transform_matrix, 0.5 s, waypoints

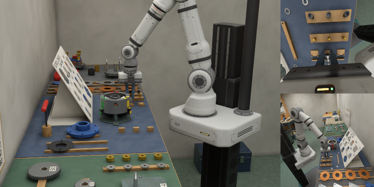R 220 -304 38, 0 0 -100, -80 60 0, 17. Base. Camera 1477 1013 611, -68 -67 -29, -71 71 1
matrix: -0.598 -0.802 0.001 0.220 -0.802 0.598 0.002 -0.304 -0.002 0.001 -1.000 0.038; gripper: 0.017
base: 0.000 0.000 0.000

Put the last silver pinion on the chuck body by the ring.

matrix: 0.163 -0.987 0.002 0.280 -0.987 -0.163 0.005 -0.260 -0.005 -0.002 -1.000 0.106; gripper: 0.000
